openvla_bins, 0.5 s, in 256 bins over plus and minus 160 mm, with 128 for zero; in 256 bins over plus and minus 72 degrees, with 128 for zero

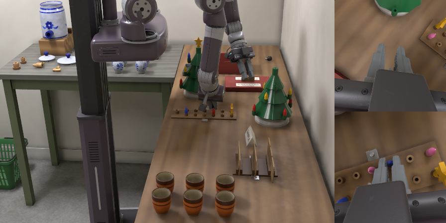R 186 -25 1847, 18 48 86, 97 8 -25, 11. L 338 -149 1917, 25 94 -22, -93 17 -32, 20. Base. Camera 805, -3 -90 -42

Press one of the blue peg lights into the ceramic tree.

152 90 67 128 131 129 0 128 128 128 128 128 128 55 128 128 128
